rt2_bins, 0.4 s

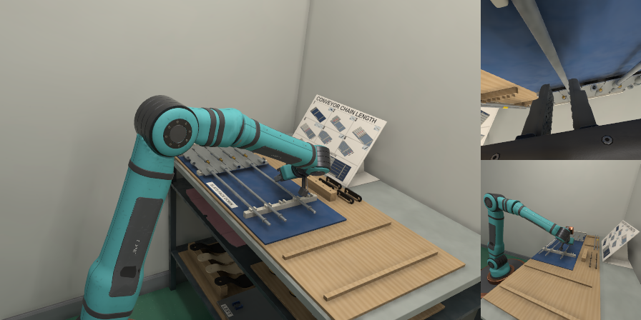R 619 479 74, -30 71 -64, -92 -39 0, 20. Camera 266 -774 705, 14 90 -40, 99 -13 7

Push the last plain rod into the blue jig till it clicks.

0 152 210 139 128 128 128 216
